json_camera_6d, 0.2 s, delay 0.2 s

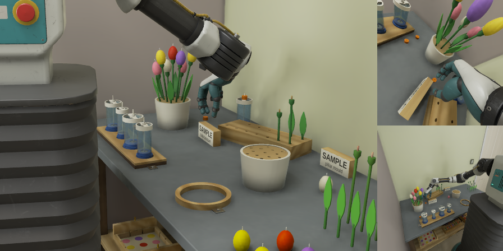R 65 -44 1695, -2 96 28, -54 -25 80, 31, tips 15 24 125, 24 70 125, 6 70 125, -10 40 66, -21 40 60. Base. Camera 523, 1 -96 -29
{"arm": {"position": [0.065, -0.044, 1.695], "rotation": [-0.838, 0.135, -0.528, -0.545, -0.247, 0.801], "gripper": 0.031, "thumb": [0.015, 0.024, 0.125], "index": [0.024, 0.070, 0.125], "middle": [0.006, 0.070, 0.125], "ring": [-0.010, 0.040, 0.066], "little": [-0.021, 0.040, 0.060]}, "base": [0.000, 0.000, 0.000]}

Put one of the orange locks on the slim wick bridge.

{"arm": {"position": [0.064, -0.044, 1.700], "rotation": [-0.808, 0.148, -0.570, -0.588, -0.240, 0.772], "gripper": 0.030, "thumb": [0.015, 0.024, 0.125], "index": [0.024, 0.069, 0.125], "middle": [0.006, 0.069, 0.124], "ring": [-0.011, 0.040, 0.066], "little": [-0.021, 0.040, 0.060]}, "base": [0.000, 0.000, 0.000]}
